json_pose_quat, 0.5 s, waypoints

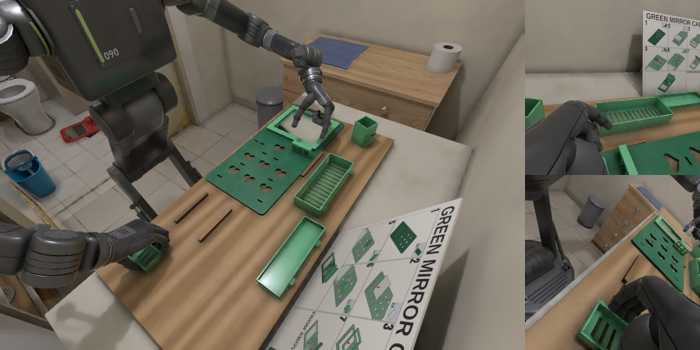R 341 -280 883, 1 0 -100, -18 98 0, 45, tips 15 11 124, 21 72 125, 4 71 125, -12 76 122, -27 68 109. L 464 240 954, 0 -71 -70, -100 1 -2, 54, tips 15 0 124, 15 -93 126, 6 -44 74, -10 -40 66, -21 -39 60. Base. Camera 748 -315 1440, -44 51 -74, 79 60 -6
{"right": {"position": [0.341, -0.280, 0.883], "rotation": [0.003, -0.089, 0.996, 0.002], "gripper": 0.045, "thumb": [0.015, 0.011, 0.124], "index": [0.021, 0.072, 0.125], "middle": [0.004, 0.071, 0.125], "ring": [-0.012, 0.076, 0.122], "little": [-0.027, 0.068, 0.109]}, "left": {"position": [0.464, 0.240, 0.954], "rotation": [0.268, 0.645, -0.660, 0.277], "gripper": 0.054, "thumb": [0.015, 0.000, 0.124], "index": [0.015, -0.093, 0.126], "middle": [0.006, -0.044, 0.074], "ring": [-0.010, -0.040, 0.066], "little": [-0.021, -0.039, 0.060]}, "base": [0.000, 0.000, 0.000]}

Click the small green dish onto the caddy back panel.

{"right": {"position": [0.367, -0.203, 0.911], "rotation": [0.002, 0.031, 1.000, 0.001], "gripper": 0.031, "thumb": [0.016, 0.029, 0.122], "index": [0.021, 0.064, 0.124], "middle": [0.004, 0.062, 0.123], "ring": [-0.012, 0.074, 0.121], "little": [-0.027, 0.067, 0.109]}, "left": {"position": [0.463, 0.239, 0.954], "index": [0.015, -0.094, 0.126]}}
